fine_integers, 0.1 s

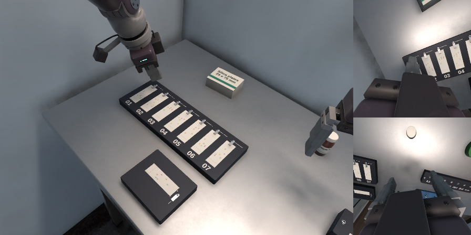R 501 -344 125, 0 0 -100, 0 -100 0, 94. L 648 65 61, 28 -18 -94, -83 -54 -14, 0. Camera 184 -147 476, 63 20 -75, 34 -94 3
50088,-34370,12525,-31411,9,39,9400,64797,6494,6092,26838,-15016,5208,0

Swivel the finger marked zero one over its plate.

50036,-34448,12525,-31416,17,16,9400,63976,7447,9679,26777,-15100,5173,4000
